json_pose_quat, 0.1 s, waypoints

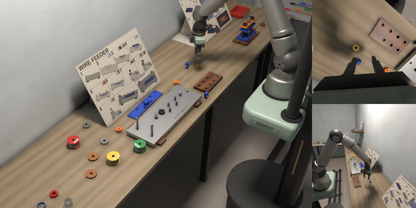R 497 -33 102, 0 0 -100, -61 79 0, 46. Base. Camera -333 1532 1201, 44 -64 -63, -82 -57 0
{"arm": {"position": [0.497, -0.033, 0.102], "rotation": [0.001, -0.322, 0.947, 0.001], "gripper": 0.046}, "base": [0.000, 0.000, 0.000]}

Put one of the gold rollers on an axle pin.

{"arm": {"position": [0.501, -0.057, 0.092], "rotation": [0.001, -0.322, 0.947, 0.000]}}
